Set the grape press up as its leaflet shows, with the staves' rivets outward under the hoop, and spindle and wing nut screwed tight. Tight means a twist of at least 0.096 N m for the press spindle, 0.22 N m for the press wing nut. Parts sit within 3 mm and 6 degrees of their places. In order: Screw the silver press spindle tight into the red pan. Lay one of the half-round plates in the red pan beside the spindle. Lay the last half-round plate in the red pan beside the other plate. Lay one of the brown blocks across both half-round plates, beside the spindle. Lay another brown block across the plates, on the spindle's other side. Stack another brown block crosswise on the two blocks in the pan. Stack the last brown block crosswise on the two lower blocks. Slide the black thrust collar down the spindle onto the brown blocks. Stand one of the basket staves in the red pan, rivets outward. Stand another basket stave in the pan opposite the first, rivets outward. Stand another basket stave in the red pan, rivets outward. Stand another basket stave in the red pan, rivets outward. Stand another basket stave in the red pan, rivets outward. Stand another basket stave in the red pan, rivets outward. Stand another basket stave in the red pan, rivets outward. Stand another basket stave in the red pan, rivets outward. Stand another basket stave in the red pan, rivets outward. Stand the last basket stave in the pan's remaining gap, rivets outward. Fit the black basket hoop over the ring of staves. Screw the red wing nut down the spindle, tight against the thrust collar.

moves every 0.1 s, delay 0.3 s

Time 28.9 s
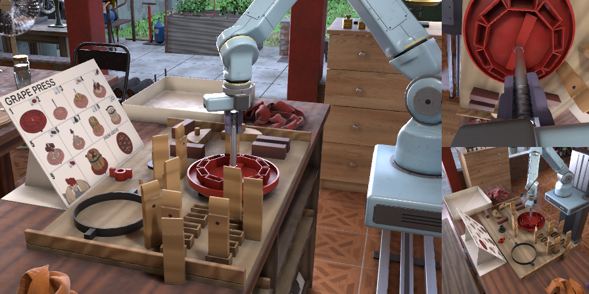C522 R509616557500600500402500483015e566513582

R498500498500556500500
R498500499500556499500
R498500499500555499500e499498485
R497500500499556499500
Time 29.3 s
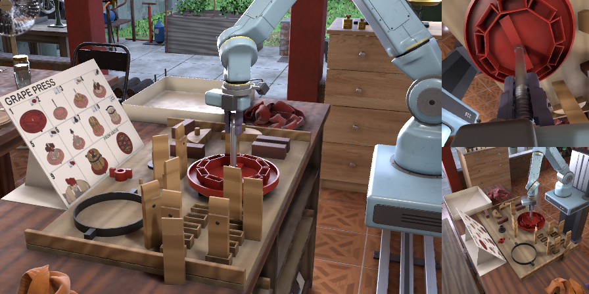C522 R509616556499600500422500563015e566510574

R497500501499555499500
R497500502499555499500
R497500502499555499500
R498500503499555500500
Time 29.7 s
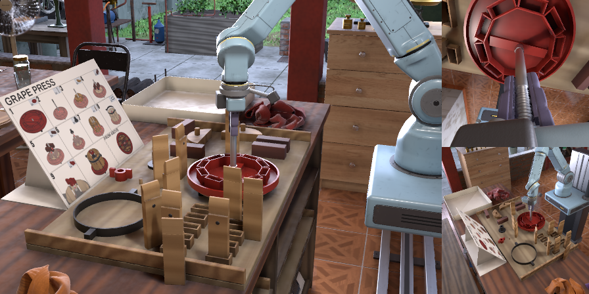C522 R507616555499600500496500600015e565509566

R498500504498555500500
R499500504498556500500
R499500505498555500500
R500500505498554500500
